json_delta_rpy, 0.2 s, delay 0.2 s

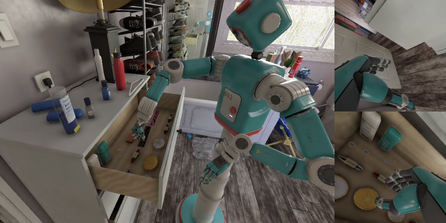R 429 -99 179, -12 36 -93, 60 -72 -35, 26, tips 10 13 82, 14 49 83, 3 48 83, -8 49 80, -19 51 72. L 229 147 160, 0 0 -100, -100 0 0, 63, tips 10 8 81, 14 -69 82, 3 -70 83, -8 -70 80, -19 -69 68. Camera 528 393 649, -34 -76 -55, -92 38 5

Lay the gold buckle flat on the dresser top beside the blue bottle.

{"right": {"position": {"x": -0.2, "y": 0.5, "z": -13.1}}, "left": {"position": {"x": 0.0, "y": 0.4, "z": -12.9}}}
